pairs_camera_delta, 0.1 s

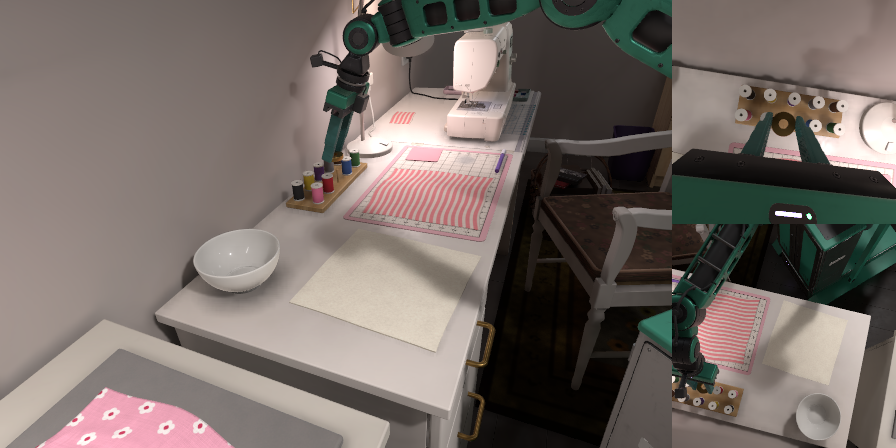R -8 -172 1037, -23 76 61, 42 -49 76, 42. Camera 1241, -8 -86 -51

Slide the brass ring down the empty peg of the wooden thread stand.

position x=+5 y=+0 z=+17 rotation rx=+0.2 ry=-0.1 rz=+0.1 grip=-10
